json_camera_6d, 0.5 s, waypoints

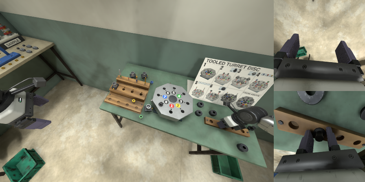R 552 213 581, 0 57 82, 98 -15 11, 35. L -358 82 346, 17 46 87, 54 69 -48, 94. Base. Head 0 55. Camera 627, 0 -57 -82
{"right": {"position": [0.552, 0.213, 0.581], "rotation": [-0.185, -0.807, 0.561, 0.983, -0.150, 0.108], "gripper": 0.035}, "left": {"position": [-0.358, 0.082, 0.346], "rotation": [0.822, -0.554, 0.130, 0.542, 0.691, -0.478], "gripper": 0.094}, "base": [0.000, 0.000, 0.000], "head": [-0.002, 0.968]}

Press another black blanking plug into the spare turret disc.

{"right": {"position": [0.552, 0.213, 0.581], "rotation": [-0.185, -0.807, 0.561, 0.983, -0.150, 0.109], "gripper": 0.000}, "left": {"position": [-0.359, 0.082, 0.346], "rotation": [0.822, -0.554, 0.131, 0.542, 0.691, -0.478], "gripper": 0.094}, "base": [0.000, 0.000, 0.000], "head": [-0.004, 0.969]}
